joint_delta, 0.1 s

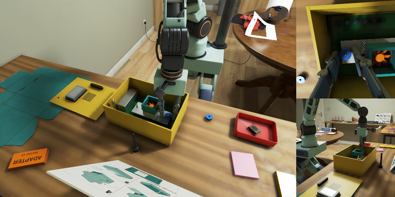R joints 34 28 40 103 -22 56 -169, 505 -20 63, 1 0 -100, 8 -100 1, 32. Torso joints 229. Base. Camera 905 56 545, -66 -25 -71, -32 95 -4

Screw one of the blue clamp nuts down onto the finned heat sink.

R500500500500500500500468 B500500500
